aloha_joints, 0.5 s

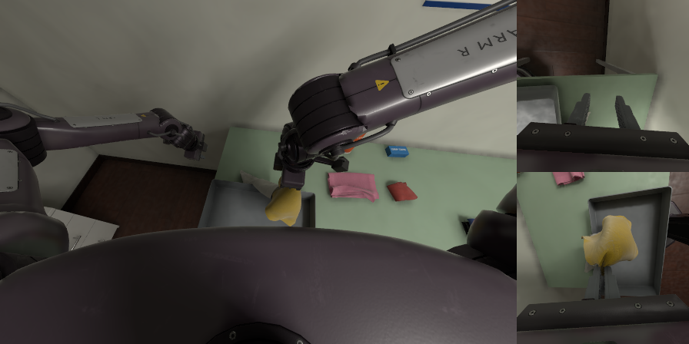R joints 126 25 -114 137 -65 9 117, 337 -82 415, 16 -2 -99, -97 16 -16, 5. L joints 85 45 -120 87 -39 -13 30, 567 250 200, 34 -6 -94, 93 -17 34, 40. Torso joints 939. Base. Head 0 62. Camera 121 2 850, 47 0 -89, 0 -100 0
[1.481, 0.791, -2.094, 1.519, -0.677, -0.219, 0.519, 0.37, 2.208, 0.440, -1.996, 2.384, -1.141, 0.154, 2.042, 0.05, 0.939, 0.000, 0.000, 0.000, 0.001, 1.082]

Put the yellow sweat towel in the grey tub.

[1.481, 0.791, -2.094, 1.519, -0.677, -0.219, 0.519, 0.37, 2.060, 0.396, -2.060, 2.371, -1.084, 0.055, 2.049, 0.04, 0.939, 0.000, 0.000, 0.000, 0.000, 1.082]
